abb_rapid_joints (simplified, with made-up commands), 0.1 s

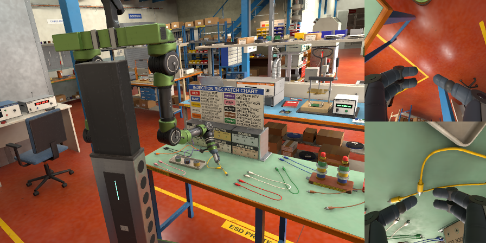R joints 21 -9 92 -36 -106 -36, 328 -416 41, 9 -27 -96, 95 30 1, 27, tips 0 -23 129, 12 21 131, -12 21 131. L joints 2 -18 112 -43 -97 -65, 372 319 110, 25 12 -96, -43 90 1, 26, tips 0 22 129, 12 -21 131, -12 -21 131. Torso joints 816. Base. Camera -1085 -720 838, 89 33 -33, 32 -94 -9
T_ROB_R: MoveAbsJ [21.3,-8.9,92.5,-36.1,-106.1,-35.8], v10, fine, tool0;
T_ROB_R: g_MoveTo 26.7;
T_ROB_R: Set_thumb [0.0,-22.6,129.5];
T_ROB_R: Set_index [11.5,21.2,131.0];
T_ROB_R: Set_middle [-11.5,21.1,130.6];
T_ROB_L: MoveAbsJ [1.7,-17.7,111.6,-42.9,-96.6,-64.8], v10, fine, tool0;
T_ROB_L: g_MoveTo 26.3;
T_ROB_L: Set_thumb [0.0,22.4,129.3];
T_ROB_L: Set_index [11.5,-20.9,131.0];
T_ROB_L: Set_middle [-11.5,-20.9,131.0];
Set_torso [816.0];
Set_base [0.0,0.0,0.0];

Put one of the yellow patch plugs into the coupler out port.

T_ROB_R: MoveAbsJ [23.0,-6.9,89.7,-33.3,-110.3,-28.9], v150, fine, tool0;
T_ROB_R: g_MoveTo 26.8;
T_ROB_R: Set_thumb [0.0,-22.5,129.4];
T_ROB_R: Set_index [11.5,21.6,130.3];
T_ROB_R: Set_middle [-11.5,21.6,130.3];
T_ROB_L: Set_thumb [0.0,21.8,129.4];
T_ROB_L: Set_index [11.5,-21.0,131.1];
T_ROB_L: Set_middle [-11.5,-21.0,131.1];
Set_base [-0.1,0.1,0.0];
